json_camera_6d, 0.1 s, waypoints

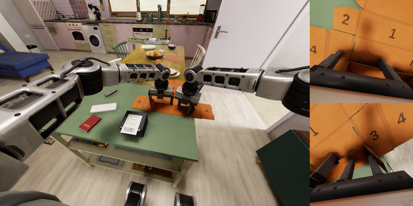R 155 36 560, -1 73 69, 86 35 -36, 42. L 36 -5 620, 2 63 77, 99 12 -13, 110. Base. Camera 432, 0 -74 -68
{"right": {"position": [0.155, 0.036, 0.560], "rotation": [0.504, -0.590, 0.631, 0.863, 0.354, -0.359], "gripper": 0.042}, "left": {"position": [0.036, -0.005, 0.620], "rotation": [0.169, -0.765, 0.621, 0.985, 0.116, -0.126], "gripper": 0.110}, "base": [0.000, 0.000, 0.000]}

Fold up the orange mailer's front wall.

{"right": {"position": [0.160, 0.027, 0.548], "rotation": [0.502, -0.585, 0.637, 0.865, 0.342, -0.368], "gripper": 0.045}, "left": {"position": [0.035, 0.015, 0.630], "rotation": [0.197, -0.735, 0.649, 0.980, 0.133, -0.146], "gripper": 0.110}, "base": [-0.001, 0.000, 0.000]}
